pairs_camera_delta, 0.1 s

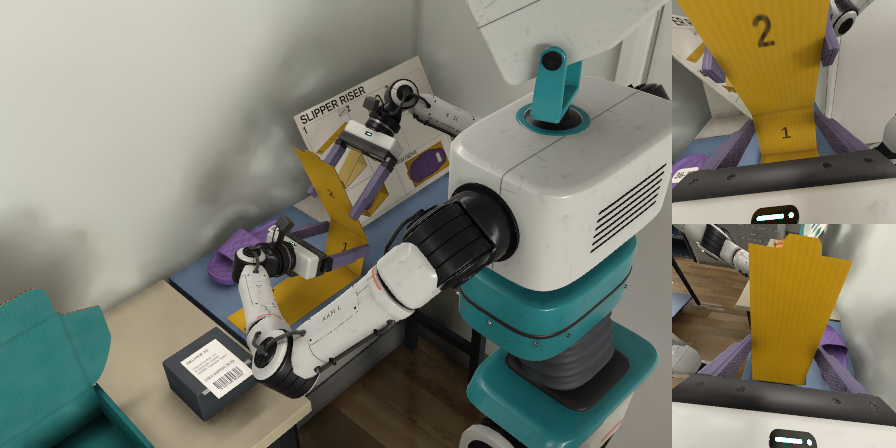R -4 -46 1369, -53 84 -6, -69 -40 60, 111. L 16 32 1444, 70 -19 69, 70 40 -59, 111. Base. Camera 964, -6 -80 -60

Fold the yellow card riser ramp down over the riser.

R: position x=-10 y=+12 z=-2 rotation rx=+6.0 ry=+3.6 rz=-5.4 grip=-11 | L: position x=+0 y=+0 z=+0 rotation rx=+0.0 ry=+0.0 rz=+0.1 grip=-11 | base forward=+0 left=+0 turn_left=+0.0
